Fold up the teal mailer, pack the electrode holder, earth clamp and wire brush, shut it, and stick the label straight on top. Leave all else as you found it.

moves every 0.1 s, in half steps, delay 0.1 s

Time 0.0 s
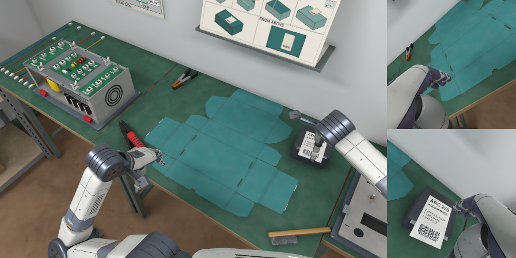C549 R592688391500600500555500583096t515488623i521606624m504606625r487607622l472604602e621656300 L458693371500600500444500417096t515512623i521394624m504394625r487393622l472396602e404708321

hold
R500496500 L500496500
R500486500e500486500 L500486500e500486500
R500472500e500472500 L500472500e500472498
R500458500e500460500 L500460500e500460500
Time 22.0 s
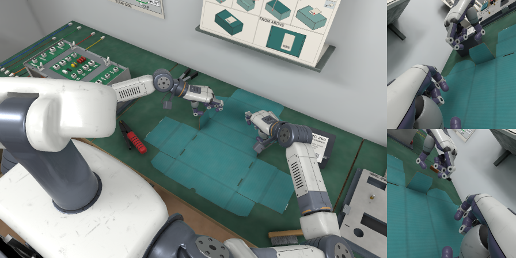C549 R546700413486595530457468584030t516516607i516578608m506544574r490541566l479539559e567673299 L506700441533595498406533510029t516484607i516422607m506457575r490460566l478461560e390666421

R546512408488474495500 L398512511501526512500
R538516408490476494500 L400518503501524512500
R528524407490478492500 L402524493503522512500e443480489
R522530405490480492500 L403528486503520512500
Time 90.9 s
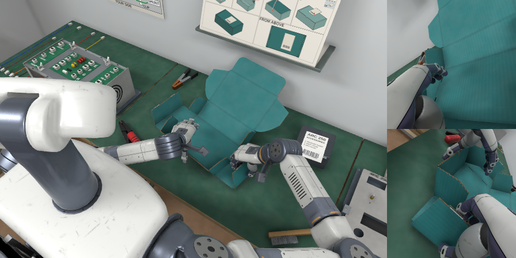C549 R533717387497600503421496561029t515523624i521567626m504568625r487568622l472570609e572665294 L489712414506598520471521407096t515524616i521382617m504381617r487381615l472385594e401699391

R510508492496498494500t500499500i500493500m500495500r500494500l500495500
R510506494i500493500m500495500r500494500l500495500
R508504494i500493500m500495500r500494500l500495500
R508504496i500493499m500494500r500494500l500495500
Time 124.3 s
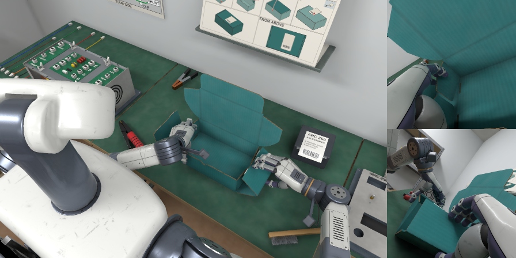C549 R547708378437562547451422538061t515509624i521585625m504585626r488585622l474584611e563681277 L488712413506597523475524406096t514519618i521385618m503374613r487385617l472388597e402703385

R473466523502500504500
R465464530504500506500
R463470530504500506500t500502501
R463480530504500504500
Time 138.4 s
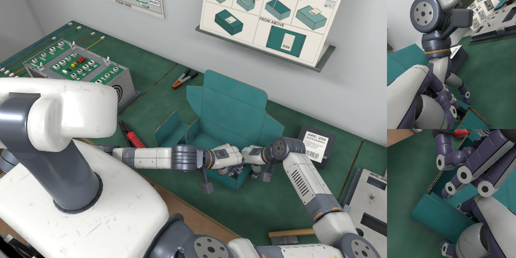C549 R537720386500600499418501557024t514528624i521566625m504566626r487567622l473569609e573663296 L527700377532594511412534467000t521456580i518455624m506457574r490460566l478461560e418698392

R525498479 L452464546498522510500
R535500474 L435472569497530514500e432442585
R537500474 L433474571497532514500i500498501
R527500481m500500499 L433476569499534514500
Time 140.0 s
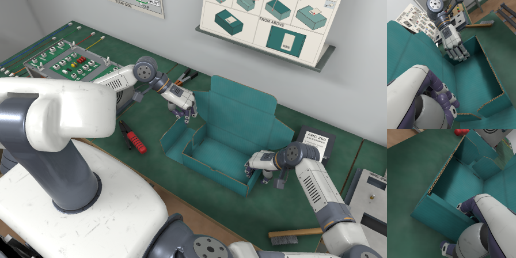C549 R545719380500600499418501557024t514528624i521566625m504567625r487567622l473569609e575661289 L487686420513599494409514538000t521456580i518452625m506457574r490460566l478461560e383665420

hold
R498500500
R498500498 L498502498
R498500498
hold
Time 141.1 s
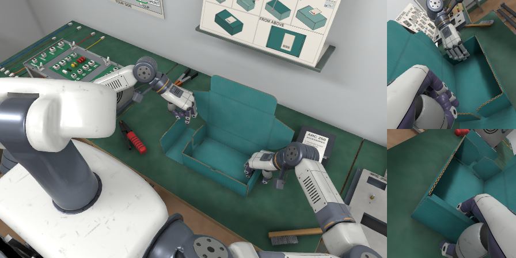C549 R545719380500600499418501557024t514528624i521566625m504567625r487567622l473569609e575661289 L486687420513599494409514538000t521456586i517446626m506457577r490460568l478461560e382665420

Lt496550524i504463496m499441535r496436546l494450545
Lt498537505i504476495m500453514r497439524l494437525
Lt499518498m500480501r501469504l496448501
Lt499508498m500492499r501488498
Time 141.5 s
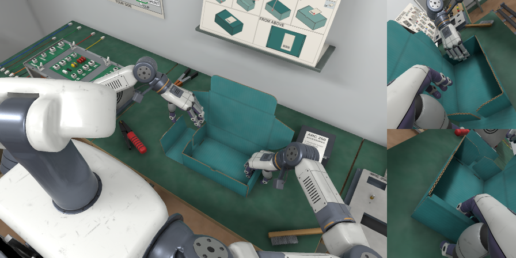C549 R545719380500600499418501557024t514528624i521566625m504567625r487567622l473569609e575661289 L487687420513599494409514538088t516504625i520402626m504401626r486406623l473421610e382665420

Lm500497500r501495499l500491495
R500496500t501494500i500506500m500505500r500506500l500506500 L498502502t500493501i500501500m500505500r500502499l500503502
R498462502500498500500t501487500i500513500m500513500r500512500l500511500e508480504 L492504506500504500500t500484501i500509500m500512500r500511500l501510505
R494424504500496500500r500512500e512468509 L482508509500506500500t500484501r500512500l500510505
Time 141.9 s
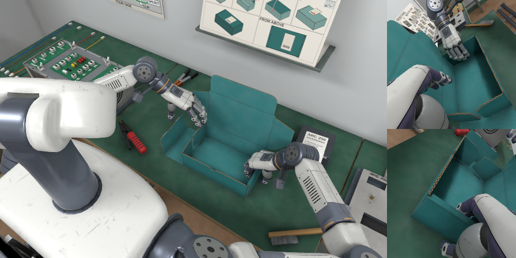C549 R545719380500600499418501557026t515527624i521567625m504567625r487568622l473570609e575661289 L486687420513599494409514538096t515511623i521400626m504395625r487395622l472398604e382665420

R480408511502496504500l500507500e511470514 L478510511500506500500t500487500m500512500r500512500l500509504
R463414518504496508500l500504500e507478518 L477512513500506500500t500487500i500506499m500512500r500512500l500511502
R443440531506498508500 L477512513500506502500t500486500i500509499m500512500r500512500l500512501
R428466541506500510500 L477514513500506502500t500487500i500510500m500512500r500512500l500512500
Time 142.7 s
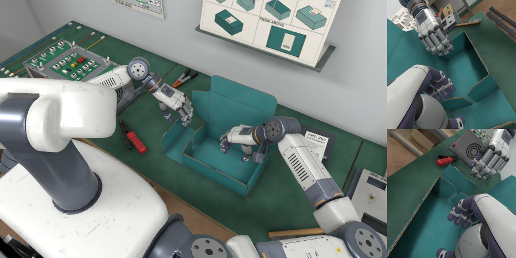C549 R523697392491599505417490555050t515515624i521579625m504580625r487580622l472582609e574659302 L478691425512599494412514546039t515478624i521423626m504426625r488426622l472426610e376664418

R416508552506502510500e473520555 L479510513500506500500t500497500i500505500m500505500r500504500l500503500
R416508550506502510500 L477510513500506500500t500499500m500501500
R416508552508502508500 L477512513500506500500t501490498i500503499m500504499
R418508548506502508500 L478512511500506500500t500497499m500501499
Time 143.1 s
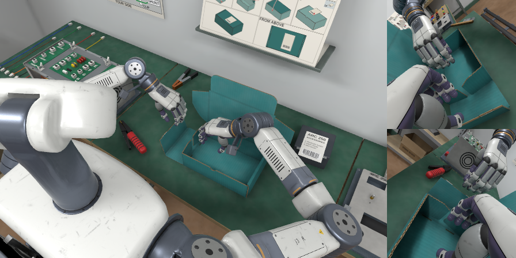C549 R505699404484598510419482556050t515515624i521579625m504580625r487580622l472582609e568664314 L473694428511599494414513550026t515474625i521433626m504433625r488433622l472431609e374664417

R447504532504502506500 L486508509t501491498i500507499m500503499
Lt500501500i501500500m500500501
Lt500495499i500501500m500501500
L502498498t499505502i500497501m500499501
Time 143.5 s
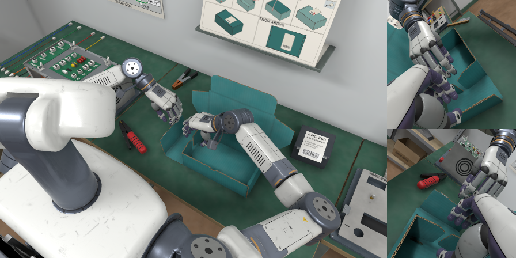C549 R494700411481597513420477556050t515515624i521579625m504580625r487580622l472582609e562667322 L470695430511599493416513552015t516467623i521438625m504436625r488434622l472432609e372664417

hold
hold
Lt500502500
hold
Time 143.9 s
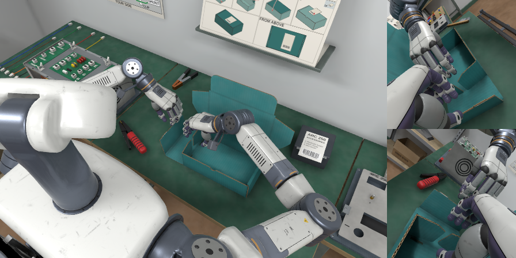C549 R494700411480597513420477556050t515515624i521579625m504580625r487580622l472582609e562667321 L470695429511599493416513552021t515471625i521435626m504435626r488434622l472432609e372664417

L500498500
hold
hold
hold
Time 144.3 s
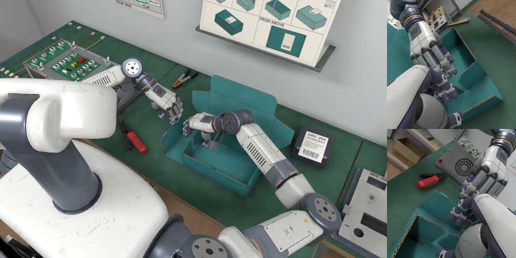C549 R494700411480597513420477556050t515515624i521579625m504580625r487580622l472582609e562667321 L470695429511599493416513552021t515471624i521435626m504435626r488434622l472432609e372664417

R490524504502502500500
R486550509
R496568500
R514568491 L500504500
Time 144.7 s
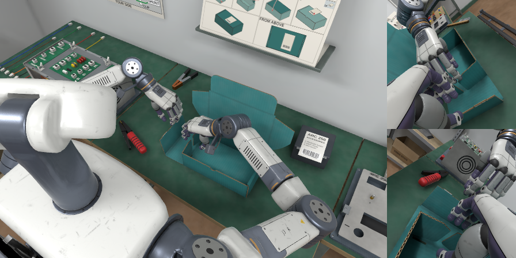C549 R492707412481597514421476556050t515515624i521579625m504580625r487580622l472582609e560670322 L470695429511599493416513552021t515471624i521435626m504435626r488434622l472432609e372664417

R529552481 L502518498500500502500
R535534478e513506467 L504536496
R529524483e511502475 L506544496
R517526487e503506482 L506544498
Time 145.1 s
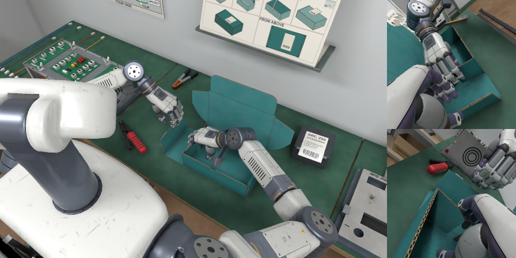C549 R498717408481597514421476556050t515515624i521580625m504580625r487580622l472582609e560674316 L470700429510599493416512552021t515471624i521435626m504435626r488434622l472432609e373665416

R508526496e498508490 L504544498
R504524498l500499500 L504544498
R500522498 L504544496
Rt498498501 L506542498
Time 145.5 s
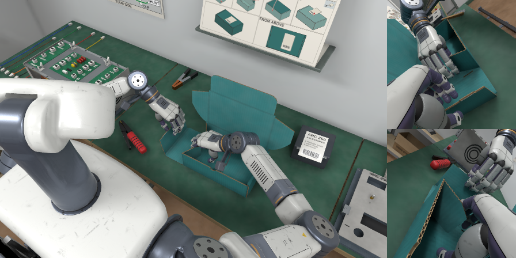C549 R500720407481597515421476556049t516516623i521580625m504580625r487580622l473582609e561674314 L471709428510599494416512552021t515471624i521435626m504435626r488434622l472432609e374668414

Rl500500501 L504528500
hold
Rt498497501 L500502504
Rt498496501
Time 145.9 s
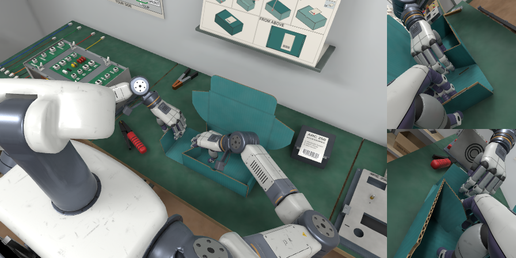C549 R500720407482597514421477557049t516516624i521580625m504580625r487580622l473582610e561674314 L471714427510599493416512553021t515471624i521435626m504435626r488434622l472432609e374670413

hold
Rt498495501l499501500
L502502504
Ri501499500l499501499 L504502506
Rt497494501
Rl500499499
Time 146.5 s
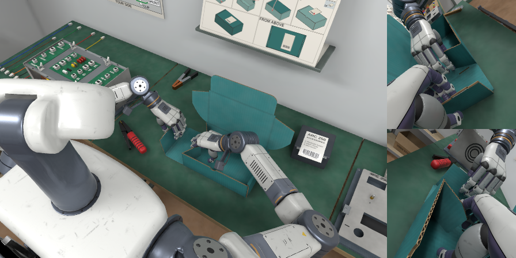C549 R499720407482597514421477557049t516516624i521579625m504580625r487580622l472583610e561674314 L472714428510599494416512552021t515471624i521435626m504435626r488434622l472432609e375671413

Ri500499500l501499500
Rt497493501i500500501
Lt500495500i500505500m500505500r500505500l500505500
Ll500506500
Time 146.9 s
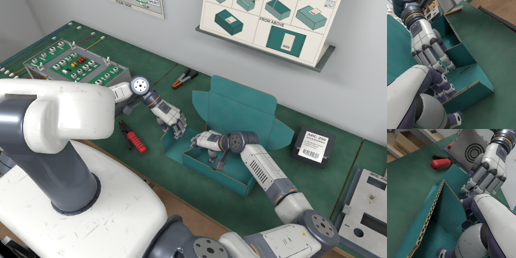C549 R499719407482597514421477557049t515516625i522579625m504580625r487580622l473582609e561674314 L472714428510599494416512552021t515471624i521435626m504435626r488434622l472432609e375671413

Ri499500500 Li500506500m500506500r500505500l501506500
Rt497493500 Lt500496500i500506500m500506500r500506500l501506500
Rt497492500 Lt500496500i500506500m500506500r500505500l500506500
Lt500496500i500506500m500506500r500506500l500506500
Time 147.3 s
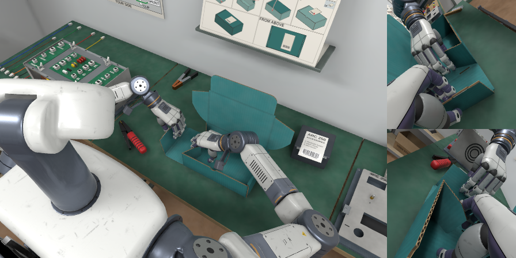C549 R499719407482597514421477557049t515516625i521579626m504580625r487580622l473582609e561674314 L472714428510599494416512552010t515466624i521441626m504441626r488440622l473439610e375671413

Lt500496500i500506499m500506499r500506500l500506500
Rt497492500i500500499 Lt500495500r500506500
L502500502t500497499m500501499r500507500l500506500
L500496504498500498500t501488496i500505498m500502499
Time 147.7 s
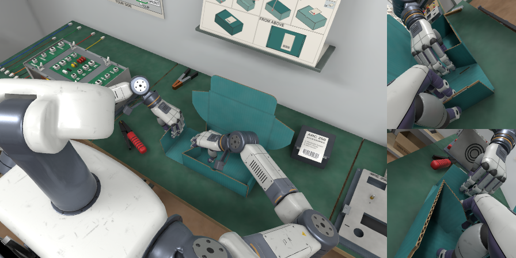C549 R499719407482597514421477557050t515515625i521579626m504580625r487580622l473582609e561674314 L472714428510599494416512552001t515463625i521448625m504447626r487447622l472446610e375671413

L500488504496502496500t502480491i499509496m500504497r501504498
Rt497491500 L506474500500502502500t503478491i499509496m500505498r501505497
L516460493509500514500t502478491i499510496m500506497l501502499
L527450487513498521500r501504498
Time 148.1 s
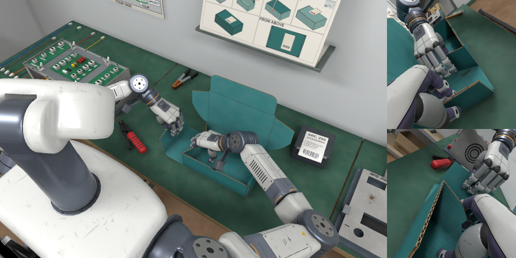C549 R499719407482597514421477557050t515515625i521579625m504580625r487580622l473582609e561674314 L472711428511599493416513553000t515462624i521449625m504448625r487449622l472449610e375670414

L539444480515498525500
L547448474515500525500m501505498
L553454470515500525500
Ri501500501l499500500 L558464465515498525500
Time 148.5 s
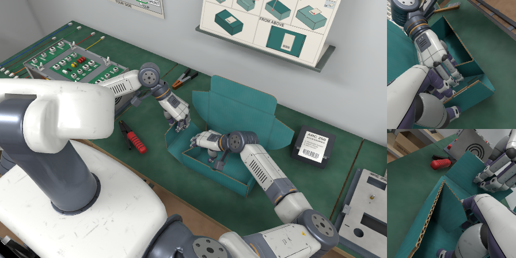C549 R499719407482597514421477557050t515514624i521579625m504580625r487580622l473582609e561674315 L478700424494600504416493554000t515462624i521450625m504449625r488449622l472450610e385665420

L560472463515498525500
L543484476511500518500
hold
Rt496491500 L502498502
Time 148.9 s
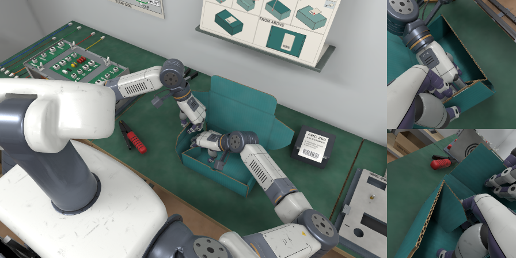C549 R499719407481597514421477557050t515515624i521580626m504580625r487580622l472582609e561674315 L488694417477596514419473552000t515462624i521450625m504449625r488449622l472450610e403662424

hold
Ri500500499
R504514498t498504500i500499499m500492500r500492500l500491500 L500500502500500498500t502486495i499506498m500503498r500503499l500501500
R500490500t499510500m500488500r500488500l500499500 L494496508498500494500t500497499i500501500m500501500r500501500l500501500
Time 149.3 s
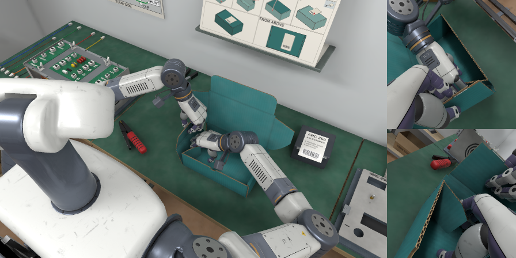C549 R499719407482597514421477557051t515514624i522579626m504580625r487580622l472582609e561674314 L488694417477596514419473552000t515462624i521449625m504449625r488449622l472450609e404662424

R496462504t500510500m500489500r500488500 L485486513494498490500t500502500i500498500m500498500r500498500l500498500
R492434506t501511500r500495500 L477468515487498481500t500503500i500496500m500496500r500496500l501498499
R502428498502500502500t501503500m500496500r500495500 L469460517483498473500t500506500i500491500m500490501r501494499l501493499
R525442483t500503500m500496500 L455466528483498471500t500518499i500483500m500482500r500479499l500478500
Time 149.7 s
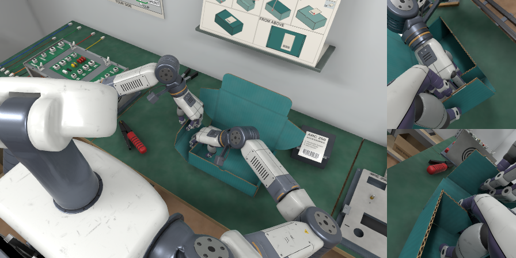C549 R499712408481597514421476557034t515524624i521578625m504568625r487568622l472581609e562672315 L486690419485598509417483553002t515465624i521447625m504447625r488447622l472448609e397662424

R550466466500500500500t500503500 L446482535481498471500t500527500i500474500m500472500r500473500l500469501
R572496455496506496500t501509498i499494500m500499500r500502500l500499500e535478444 L446496535481498471500t500521500r500478500l500473500
R580524450492512492500t501500500i500499500m500499500r501500500l500498500e531480438 L449506532481498471500i500484500m500485500r500488500l500485499
R580544454487518487500t500501500i500489500l500487500 L455518530481500471500r500493499l500494499
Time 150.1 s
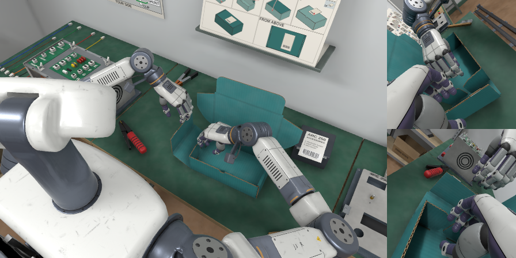C549 R508704401482597514422477558027t515529624i521578625m504565625r487565622l472581609e568667308 L476685425507600495415509552050t515488625i521423625m504421625r488422622l472419610e380663420

R566550463485520485500t500499500i500496500r500499500 L459526526481500471500
R537534480492512490500t501516496i499492499m500496499 L463532524481500471500r500497500
Rt499500500i500496500m500500501l501496500 L469528521485500473500e469516473
Rt499497501m500501500 L483518513491500484500
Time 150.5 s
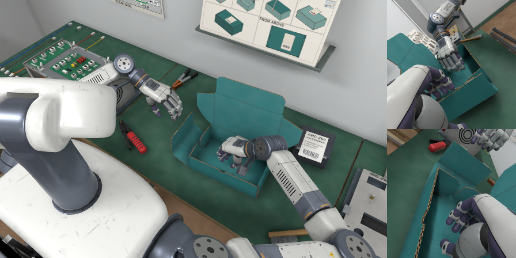C549 R522713393492599508428489568019t516532623i521570625m504563625r488565622l472568609e572665298 L468690430529594481420535549060t515491624i521416625m504416625r488415621l472413609e369667413

Ri500498501
Rt500496501m500501500
Ri500498500
hold
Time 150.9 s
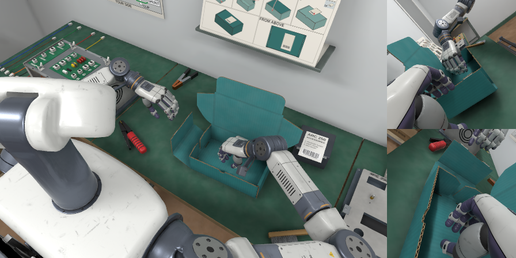C549 R522713393492599508428489568020t515530624i521566625m504564625r487565622l473567609e572665298 L466692432536591478423542548060t515491624i521416625m504416625r488415622l472413609e366668411

hold
L498500498
L500500496
L500500498
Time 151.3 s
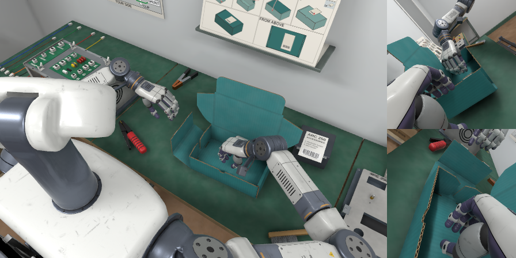C549 R522713393492599508428489568020t515530624i521565625m504564625r487565622l473567609e572665298 L466692431536591478423542548060t515491624i521416625m504416625r488415622l472413609e366668411

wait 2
Rt501500500i500501500
Rt520504500i501512502m500508503r500502501
Rt542526489i503543496m500529505r499512502l497507500
Rt549545474i505567481m500562496r497543500l493523498
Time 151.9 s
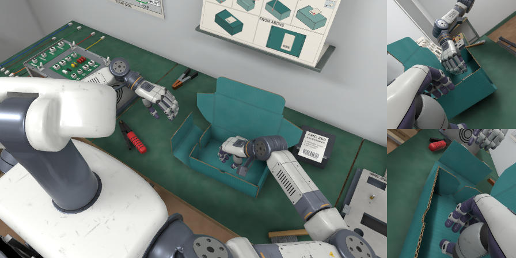C549 R522713393492599508428489568022t519530625i521567626m504566626r487565622l473567609e572665298 L466692431535591478423542548060t515491624i521416625m504416625r488415622l472413609e366668411

Rt532558459i504563472m500571482r496568483l489542488
Rt500555457i502535479m501555477r496564475l489543481
Rt490534472i501512489m501527482l494530482
Rt490516487i500503497m501510491r500509493l499512490
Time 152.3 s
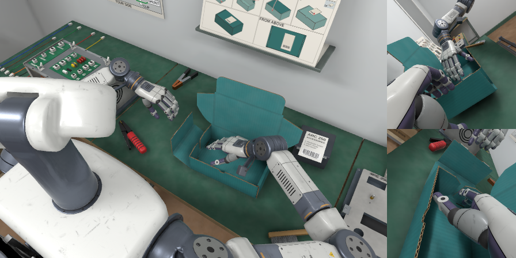C549 R522713393492599508428489568037t569587587i526638603m504640615r483630611l462605600e572665298 L466692431535591478423542548060t515491624i521416625m504416625r488415622l472413609e366668411

Rt497499501i496488511m500493505r500497503l500504495
Rt497484510i491457525m499446518r502463519l501490507
Rt488469514i492424526m500405496r505419506l507451512
Rt476458508i495427513m502410463r507408472l515425490
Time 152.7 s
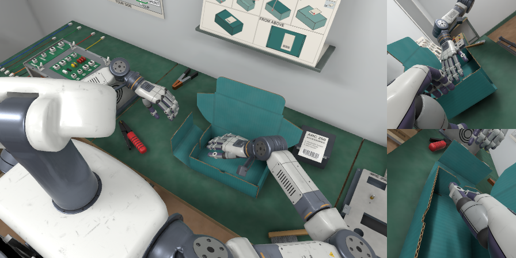C549 R522713393492599508428489568017t557598579i522627613m504634617r483633609l461616591e572665298 L466692431535591478423542548060t515491624i521416625m504416625r488415622l472413609e366668411

Rt469457496i499447499m503448454r505437447l515434464
Rt477469495i500476496r503477456l514468461
Rt487484495i501490497m500497492l506495479
Rt494494498i500497499m500499494r500499494l501499493
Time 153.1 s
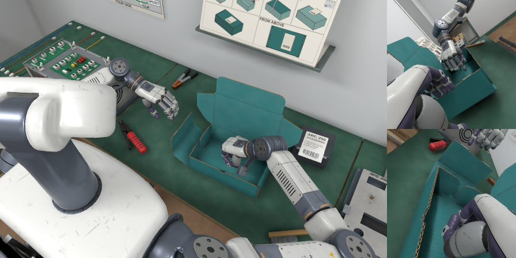C549 R522713393492599508428489568000t528551583i517552625m506544581r490541572l477539568e572665298 L466692431535591478423542548060t515491624i521416625m504416625r488415622l472413609e366668411

R504506500500502500500t497498498i499500500m500500495l501500496 L502506498498496498500
R518522501500508500500t498498498i500497499l500500496 L508520492496484490500
R528534501502514502500i500498500 L513534485493474484500
R526536501502512504500i500499500 L515542483493470482500
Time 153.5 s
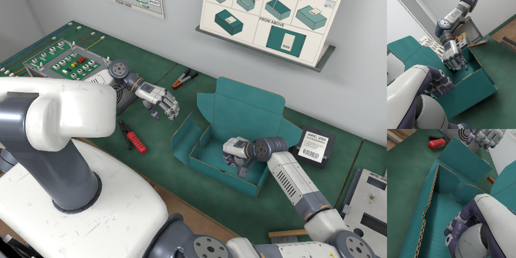C549 R524715394492599508429489570000t522545581i517549625m506544575r490540566l478538561e572665297 L467693431539589478422545543060t515491624i521416625m504416625r488415622l472413609e365669409

R518534499502508502500 L517544483493472480500
R508532502 L521554483489484474500
R502526500 L527560481489494468500
R502518500i500501500 L535556478488498466500
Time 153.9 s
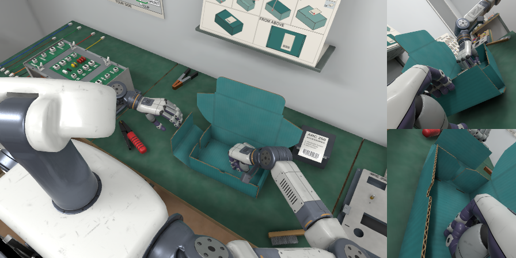C549 R527722394491599510434486574000t521544580i517547624m506544575r490540566l478538559e571668295 L472703427556581481423559526060t515491624i521416625m504416625r488415622l472413609e361677399

L541544476491500470500
Ri500502501 L543526476i500499500e533536480
Ri499503501 L543510476500502496500e522514501
L543492478500506498500
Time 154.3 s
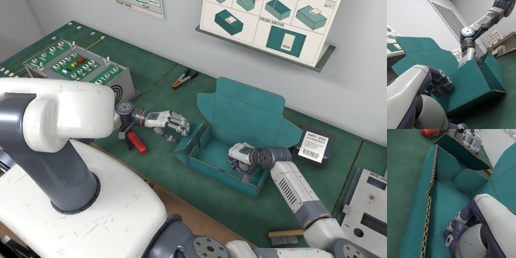C549 R527722394491599511434486574000t521544580i518546624m506544575r490540566l478538559e571668295 L480711422571567477437574521060t515491624i521416625m504416625r488415622l472413609e369690391

L539478480498510496500
L535462486496512492500
Ri499504501 L531458487496512490500
L535460484495512488500
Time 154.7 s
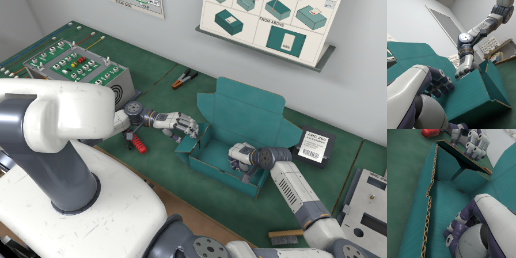C549 R527722394491599511434486574000t521544580i518546624m506544575r490540566l478538559e571668295 L488707417572564471441577524061t515491624i521415625m504416625r488415622l472413609e375692393

Ri499505502 L539466482495512488500
Ri499507502 L543476482496512492500t500497500
Ri499506502 L539486484498510498500
Ri499503501 L524494491t500495500
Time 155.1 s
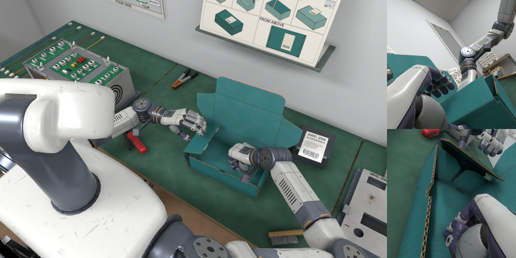C549 R527722394491599511434486574000t521544580i517546624m506544575r490540566l478538559e571668295 L495699413573557463449582526063t515494624i521415625m504416625r488415622l472413609e383694395

Ri499504501
Lt500495500
Lt500495500
hold
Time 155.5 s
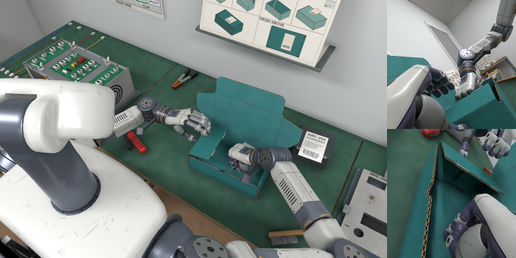C549 R527722394491599511434486574000t521544580i518545624m506544575r490540566l478538559e571668295 L498698411572557462449582527061t515492624i521415625m504416625r488415622l472413609e385694396

Lt500497500i500502500m500503500r500502500l500502500
L508506500504502510500t500499500i500512500m500512500r500512500l500512500
Ri499506502 L514512497511502524500m500512500e493472532
L514514495517500531500t500501500i500511500m500511500r500511500l500510500
L510518498518500533500t500492500i500498500m500497500r500501500l500499500
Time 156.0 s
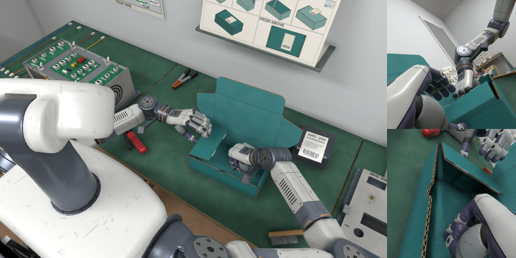C549 R527722394491599511434486574000t521544580i518545624m506544575r490540566l478538559e571668295 L499700411567565463443576531051t515490624i521424625m504425626r488424622l473423609e385691399

Ri499506502 L510518498518500533500l500498500
Ri499507502 L508516500518500533500t501487499i500500499m500499499r500502500l500502500
L508516500518500533500
L508520500518500533500l500504500
